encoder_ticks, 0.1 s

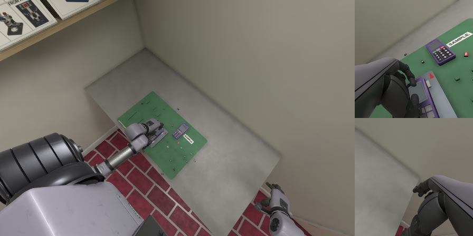R joints -9 36 105 -151 56 -170, 428 -319 131, 0 0 -100, 100 0 0, 96, tips 15 -12 123, 26 105 124, 5 106 125, -16 106 122, -40 102 103. L joints -31 9 109 3 -41 14, 298 316 35, 1 -5 -100, -99 -11 0, 7, tips 16 -31 108, 22 -62 110, 5 -43 74, -11 -40 66, -27 -37 60. Torso joints 621. Base. Head 45 68. Camera 201 40 889, 27 27 -92, 70 -71 0
1942,2455,3241,330,2690,119,96,15,-12,123,26,105,124,5,106,125,-16,106,122,-40,102,103,1694,2156,3292,2083,1581,2202,7,16,-31,108,22,-62,110,5,-43,74,-11,-40,66,-27,-37,60,621,0,0,2048,2554,2818

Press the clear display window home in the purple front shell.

1942,2455,3241,330,2690,119,96,15,-12,123,26,105,124,5,106,125,-16,106,122,-40,102,103,1692,2158,3293,2084,1582,2204,7,16,-31,108,22,-62,110,5,-43,74,-12,-40,65,-27,-37,60,621,0,0,2048,2554,2818
